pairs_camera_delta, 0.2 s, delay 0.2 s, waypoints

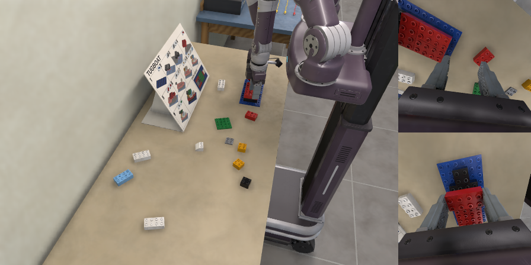R 266 -270 1512, -1 71 71, 97 18 -17, 62. L 238 -176 1387, -1 71 71, 7 70 -71, 53. Base. Camera 954, 2 -71 -71

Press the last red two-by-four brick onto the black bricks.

R: position x=+0 y=+0 z=+0 rotation rx=-0.1 ry=-0.5 rz=-0.3 grip=-11 | L: position x=-2 y=+14 z=-8 rotation rx=-0.5 ry=+6.4 rz=+7.0
